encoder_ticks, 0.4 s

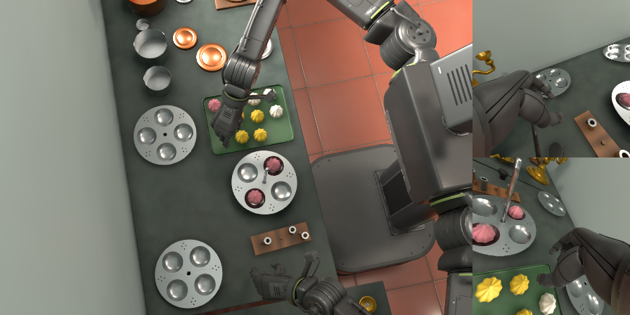R joints 102 59 -116 115 89 -35 8, 478 -156 91, -6 6 -100, 66 75 1, 27, tips 12 12 105, 13 67 105, 5 36 62, -8 34 55, -18 33 50. L joints 110 72 -122 129 59 -36 81, 469 187 131, 0 -47 -88, -100 1 0, 17, tips 13 -19 104, 13 -60 105, 5 -37 62, -8 -34 55, -18 -33 50. Torso joints 670. Base. Camera 553 270 1402, -5 -27 -96, -98 20 0
3203,2720,724,3360,3056,1651,2137,27,12,12,105,13,67,105,5,36,62,-8,34,55,-18,33,50,3297,2873,656,3511,2714,1640,2967,17,13,-19,104,13,-60,105,5,-37,62,-8,-34,55,-18,-33,50,670,0,0,2048

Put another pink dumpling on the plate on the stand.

3246,2925,671,3440,2896,1627,2021,27,13,12,105,13,67,105,5,36,62,-9,34,55,-18,33,50,3297,2872,656,3511,2714,1639,2967,17,13,-19,104,13,-60,105,5,-37,63,-8,-34,55,-18,-33,51,670,0,0,2048
